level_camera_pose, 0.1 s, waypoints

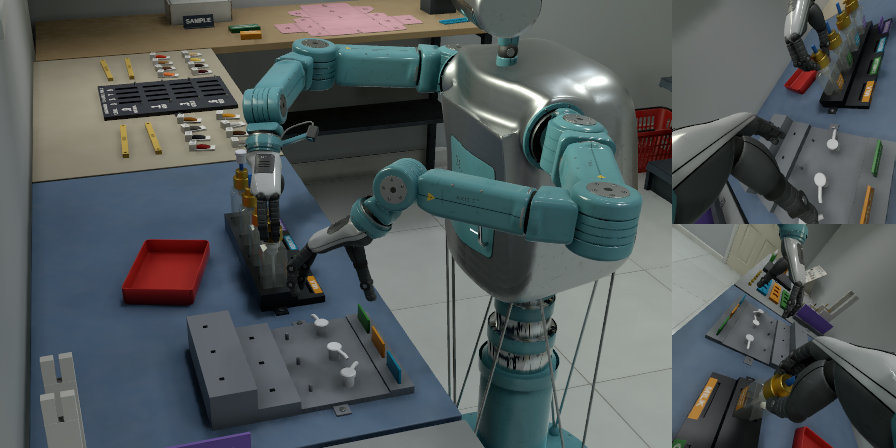R -115 701 1436, 1 100 -1, -5 -1 -100, 27, tips 15 25 124, 24 67 125, 6 66 125. L -5 702 1224, 0 100 0, 97 0 -23, 96, tips 15 12 123, 24 -104 125, 6 -106 126. Base. Camera 839, 0 43 90, 100 0 0
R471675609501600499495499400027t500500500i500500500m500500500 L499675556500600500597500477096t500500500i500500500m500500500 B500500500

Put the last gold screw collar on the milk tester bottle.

R471676609501600499492499400012t503530489i497484495m499486495 L499675555500600500597500477073t500485501i500517501m500515500 B501501500
